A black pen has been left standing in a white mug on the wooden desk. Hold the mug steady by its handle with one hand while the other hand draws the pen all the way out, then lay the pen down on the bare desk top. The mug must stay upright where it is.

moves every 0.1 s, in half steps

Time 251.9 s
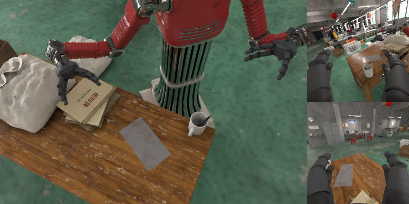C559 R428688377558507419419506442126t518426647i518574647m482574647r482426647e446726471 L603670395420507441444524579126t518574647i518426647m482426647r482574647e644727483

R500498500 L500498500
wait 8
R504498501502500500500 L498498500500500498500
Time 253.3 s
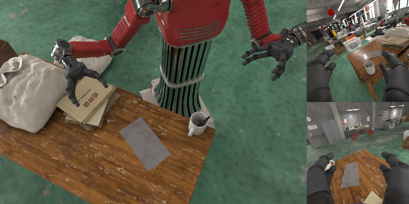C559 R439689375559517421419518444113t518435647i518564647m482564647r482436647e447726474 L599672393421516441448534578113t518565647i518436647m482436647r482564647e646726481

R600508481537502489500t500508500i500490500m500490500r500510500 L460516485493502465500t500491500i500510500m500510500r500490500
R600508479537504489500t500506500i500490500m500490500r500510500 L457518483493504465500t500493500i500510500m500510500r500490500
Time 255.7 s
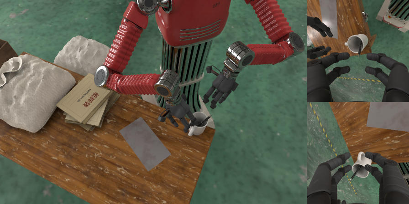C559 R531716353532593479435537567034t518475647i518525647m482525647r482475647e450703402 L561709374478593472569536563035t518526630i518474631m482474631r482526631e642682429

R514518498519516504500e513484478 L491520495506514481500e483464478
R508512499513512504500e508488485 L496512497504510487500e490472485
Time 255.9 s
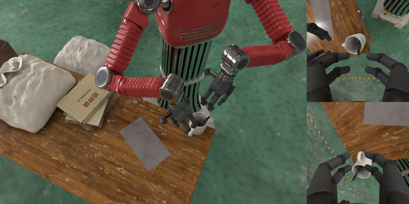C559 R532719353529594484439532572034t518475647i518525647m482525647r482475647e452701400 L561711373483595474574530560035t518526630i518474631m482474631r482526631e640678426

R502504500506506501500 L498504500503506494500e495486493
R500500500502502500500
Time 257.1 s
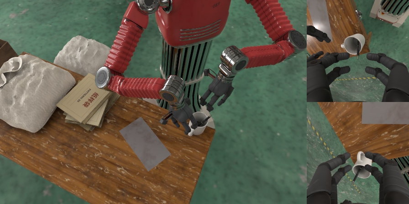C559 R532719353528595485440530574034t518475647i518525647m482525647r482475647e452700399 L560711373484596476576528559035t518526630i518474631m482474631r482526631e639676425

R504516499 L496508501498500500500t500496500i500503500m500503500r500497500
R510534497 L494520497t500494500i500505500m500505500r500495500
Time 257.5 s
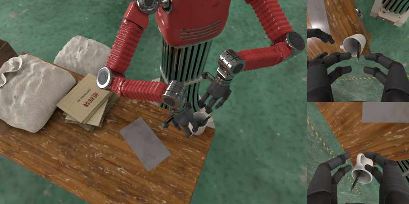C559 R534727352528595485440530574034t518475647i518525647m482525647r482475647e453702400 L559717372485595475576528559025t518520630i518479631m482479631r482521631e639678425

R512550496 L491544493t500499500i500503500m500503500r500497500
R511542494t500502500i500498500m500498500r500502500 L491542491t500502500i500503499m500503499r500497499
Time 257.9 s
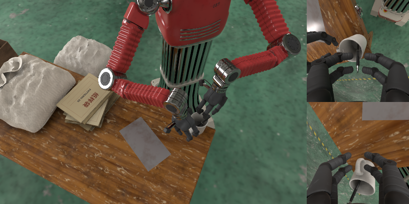C559 R536735351528595485440530574027t518479647i518522647m482522647r482478647e454705402 L558726370485596474576528559021t518520630i518483629m482483629r482517629e637682426

R504508499t500506500i500494500m500494500r500505500 L496522497i500502500m500502500r500498500
Rt500506500i500494500m500494500r500505500 L496514499i500497501m500497501r500503501
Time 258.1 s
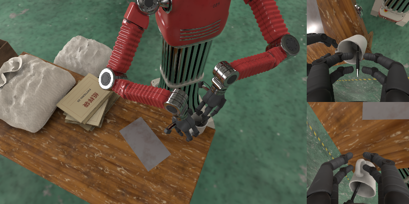C559 R537736351528595485440530574021t518482647i518519647m482519647r482481647e455706402 L557728370485595474576528559020t518519630i518483630m482483630r482517630e636683426

Rt500505500i500494500m500494500r500505500 L498506500i500498500m500498500r500502500
Rt500506500i500494500m500494500r500505500
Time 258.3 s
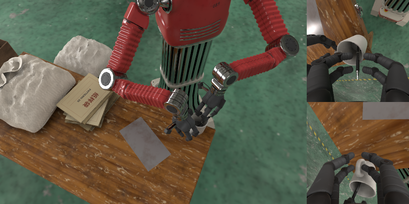C559 R537736351528595485440530574013t518486647i518516647m482516647r482484647e455706402 L557729370485595474576528559022t518519630i518481630m482481630r482519630e636683426

Rt500505500i500494500m500494500r500505500
Rt500505500i500494500m500494500r500505500 Lt500498500i500502500m500502500r500498500
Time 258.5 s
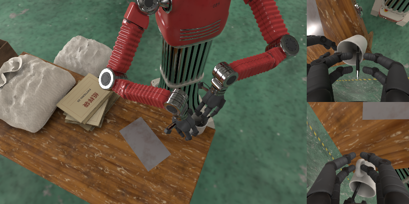C559 R537736351528595485440530574007t518489647i518512647m482513647r482486647e455706402 L557729370485595474576528559022t518519630i518481630m482481630r482519630e636683426

Rt500505500i500494500m500499500r500505500 Lt500494500i500505500m500505500r500495500
Rt500505500i500494500m500500499r500500499
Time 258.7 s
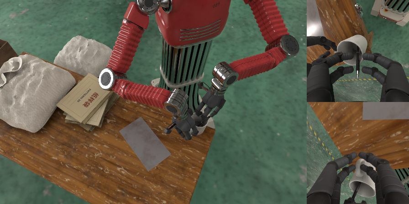C559 R537736351528595485440530574001t518492647i518509647m482513648r482486648e455706402 L557729370485595474576528559015t518515630i518484630m482484630r482516630e636683426

Rt500503500i500497500m500497499r500503499 Li500505500m500505500r500495500
Rt500503498i500495497m500491497r500508497 Lt500498500i500505500m500505500r500495500
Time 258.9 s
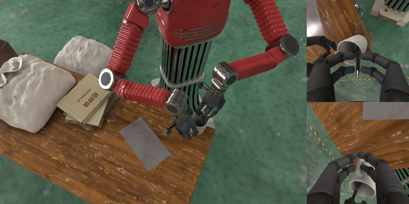C559 R537736351528595485440530574000t518493647i518508647m482513647r482486647e455706402 L557729370485595474576528559011t518513630i518486630m482486630r482514630e636683426

Rt500505497i500491495m500486495r500513496 Lt500498500i500505500m500505500r500495500
Rt500505497i500491495r500512495 Lt500497500i500505500m500505500r500495500
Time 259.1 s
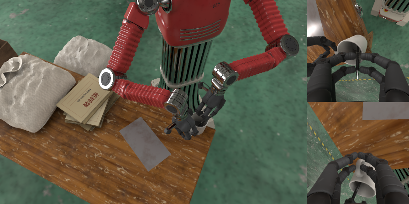C559 R537736351528595485440530574000t518494646i518506646m482512647r482487647e455706402 L557729370485595474576528559006t518512630i518489630m482489631r482511631e636683426

Rt500501499i500497499m500492498r500507498 Lt500497500i500505500m500500499r500500499
Rt500501499m500493497 Lt500496500i500505500m500499499r500501499
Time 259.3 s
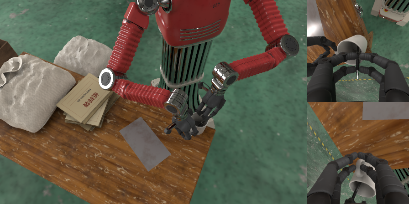C559 R537736351528595485440530574000t518493646i518506646m482512647r482487647e455706402 L557729370485595474576528559002t518510630i518492631m482489631r482511631e636683426

L500498500t500496500i500504500
Rm500492497 Lt500496500i500503500
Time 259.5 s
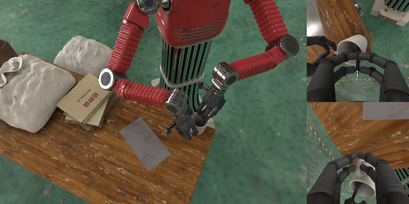C559 R537736351528595485440530574000t518493646i518506646m482512647r482487647e455706402 L557729369485595474576528559000t518508631i518494631m482488630r482512630e636683426

Lt500496500
Lt500500499i500503498m500503499r500497499
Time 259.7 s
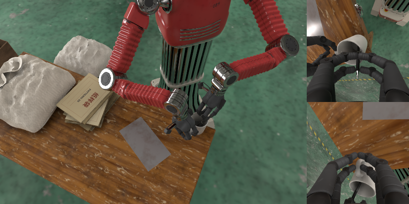C559 R537736351528595485440530574000t518493646i518506646m482512647r482487647e455706402 L557729369485595474576528559000t518507631i518494632m482488630r482512630e636683426

Lt500500498i500504497
Lt500499498i500505497m500504499r500496499
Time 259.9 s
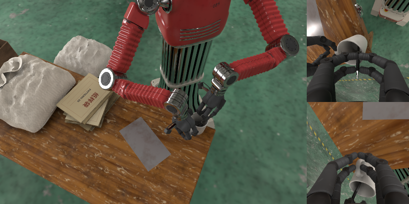C559 R537736351528595485440530574000t518493646i518506646m482512647r482487647e455706402 L557729369485595474576528559000t518508630i518495630m482489630r482511630e636683426

Li500504498
hold
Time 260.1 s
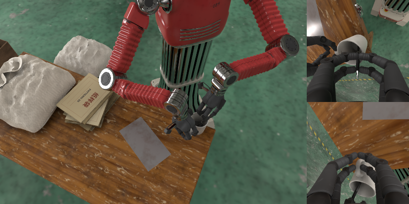C559 R537736351528595485440530574000t518493646i518506646m482512647r482487647e455706402 L557729369485595474576528559000t518508630i518495630m482489630r482511630e636683426

L500494502
L502482502
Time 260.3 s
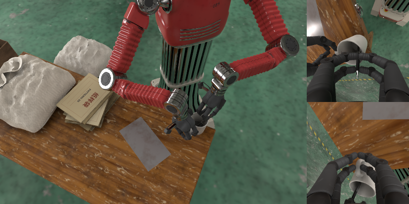C559 R537736351528595485440530574000t518493646i518506646m482512647r482487647e455706402 L557728370485595474576528559000t518508630i518495630m482489630r482511630e636683426

L504464501
L508442501e505478493
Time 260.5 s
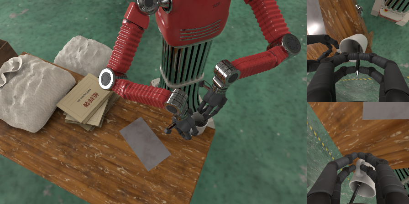C559 R537736351528595485440530574000t518493646i518506646m482512647r482487647e455706402 L558724369485595474576528559000t518508630i518495630m482489630r482511630e637682426

L512424502e509470493
L514412502e509462491
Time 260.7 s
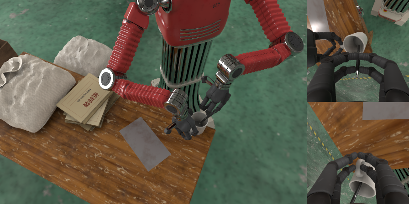C559 R537736351528595485440530574000t518493646i518506646m482512647r482487647e455706402 L560716370485595474576528559000t518508630i518495630m482489630r482511630e637679425

L514410502
L512418502e513444488
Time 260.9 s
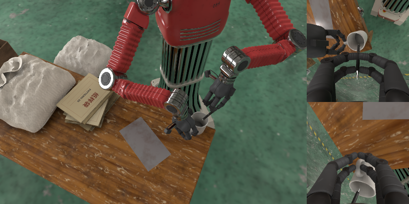C559 R537736351528595485440530574000t518493646i518506646m482512647r482487647e455706402 L561706370485595474576528559000t518508630i518495630m482489630r482511630e638674424

L510440503500500498500i500503498e515444492
L506466501t500499499e507464495
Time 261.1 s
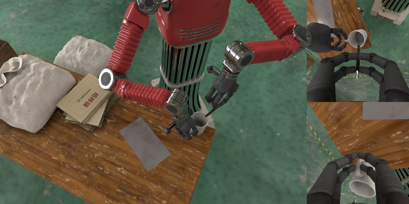C559 R537736351528595485440530574000t518493646i518506646m482512647r482487647e455706402 L562701370485595474576528559000t518508630i518495630m482489630r482511630e640668423

Le504486499
hold
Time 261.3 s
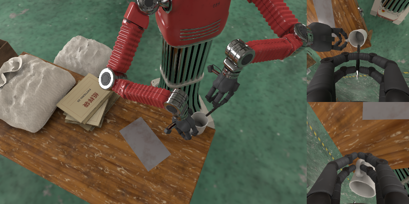C559 R537736351528595485440530574000t518493646i518506646m482512647r482487647e455706402 L562701370485595474576528559000t518508630i518495630m482489630r482511630e640666423

Li500502499
Rr500507497
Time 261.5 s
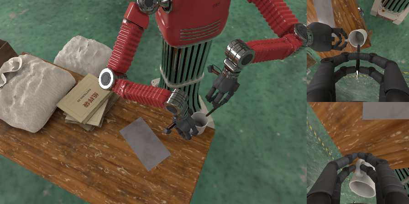C559 R537736351528595485440530574000t518493646i518506646m482512647r482487647e455706402 L562701370485595474576528559000t518508630i518495630m482489630r482511630e640666423

Rt500498500i500501499m500496498r500503498
Rt500492500i500509500m500503499r500497499
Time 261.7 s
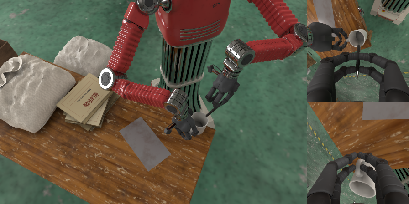C559 R537736351528595485440530574000t518492646i518507646m482513647r482486647e455706402 L562701370485595474576528559000t518508630i518495630m482489630r482511630e640666423

Rt500488501i500513501m500508500r500493500
Rt500489501i500512501m500508500r500493500
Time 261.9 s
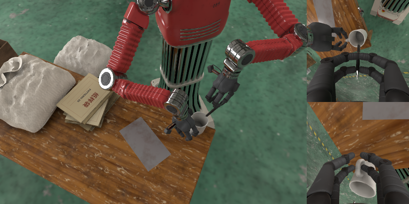C559 R537736351528595485440530574015t518484647i518515646m482517647r482483647e455706402 L562701370485595474576528559000t518508630i518495630m482489630r482511630e640666423

Rm500506500
Rr500498500
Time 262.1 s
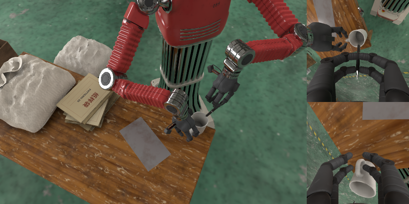C559 R537736351528595485440530574023t518480647i518519647m482520647r482480647e455706402 L562701370485595474576528559000t518508630i518495630m482489630r482511630e640666423

hold
R498494502t500499500i500502500m500501500r500499500
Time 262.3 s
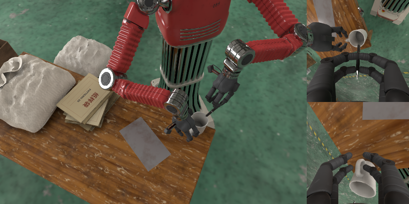C559 R537736351528595485440530574024t518479647i518520647m482521647r482479647e455706402 L562701370485595474576528559000t518508630i518495630m482489630r482511630e640666423

R495482505t500496500i500505500m500504500r500496500
R487466508t500492500i500508500m500507500r500492500 L498496498500498502500
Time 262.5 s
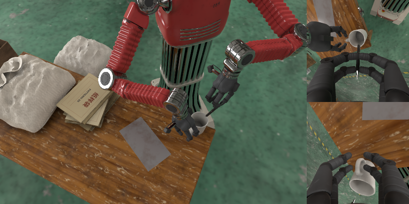C559 R536734351528595485440530574029t518477647i518523647m482523647r482477647e454705402 L562701370485595474576528559000t518508630i518495630m482489630r482511630e640666423

R473446512498502502500t500491500i500509500m500509500r500491500 L490494487499492506500
R458432518495502505500 L478492473499484510500
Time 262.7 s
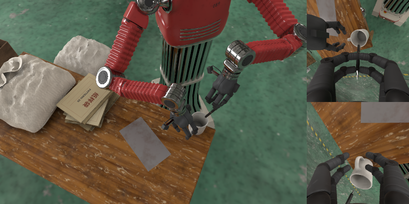C559 R533728352527595483440530574041t518471647i518528647m482528647r482472647e452703402 L561700368484595473573530562000t518508630i518495630m482489630r482511630e640666423

R439428524493502505500 L468494458500478514500
R423428530491504507500 L463496446500472518500
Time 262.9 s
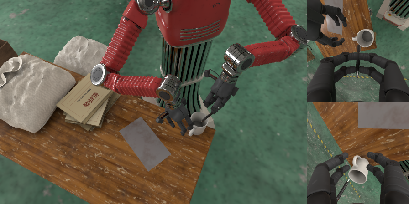C559 R526721355525595480440532574044t518469647i518530647m482530647r482470647e447700402 L557700362481594472565533568000t518508630i518495630m482489630r482511630e636666421

R413436531489506508500e414438523 L462500444501468520500
R409444532491504507500e403426533 L463502446501468520500
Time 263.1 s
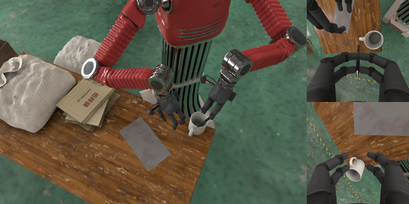C559 R517714358522594475441533574045t518469647i518530647m482531647r482470647e439694404 L553700356477593471554537575000t518508630i518495630m482489630r482511630e632667420

R407452530493502505500 L463508448501468522500
R411458526496502503500 L463514450503468522500
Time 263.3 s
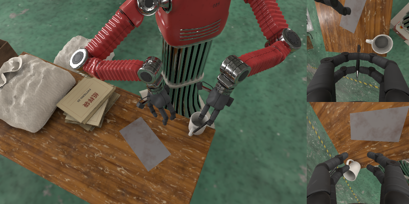C559 R507710361520594473441534573045t518469647i518530647m482531647r482470647e428686409 L549702351474591469542540581000t518508630i518495630m482489630r482511630e628669419

R428464519498502502500 L467516452503470522500
R449474515 L470518456503470522500
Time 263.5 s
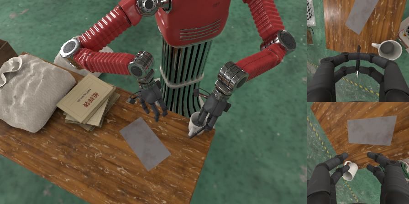C559 R500707363520594472442534574045t518469647i518530647m482531647r482470647e420678415 L546703346470590467530541586000t518508630i518495630m482489630r482511630e623670418

R475484507 L472524457503470524500
R490494503 L472528457505470524500
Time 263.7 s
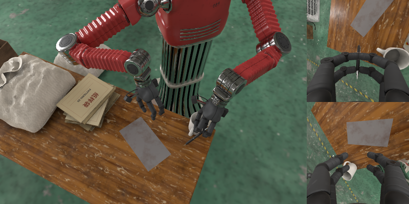C559 R498705363520594472441534574045t518469647i518530647m482531647r482470647e417673417 L543706341466588466517542589000t518508630i518495630m482489630r482511630e620672418

L475530461505470524500
L475530465505470524500
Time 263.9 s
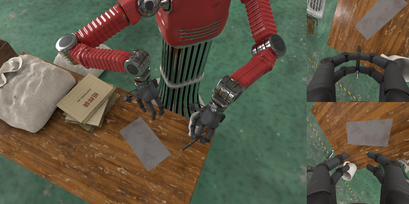C559 R498706363520594472441534574045t518469647i518530647m482531647r482470647e417673417 L540710337463586464503540592000t518508630i518495630m482489630r482511630e616674418

L477532467505472524500
L480536470507472523500e467530506
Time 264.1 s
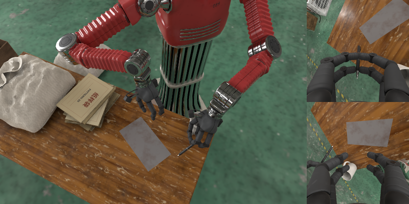C559 R498706363520594472441534574045t518469647i518530647m482531647r482470647e417673417 L537714333460583462491537592000t518508630i518495630m482489630r482511630e613677418

L482538472507472523500e469532508
L485538476509472525500
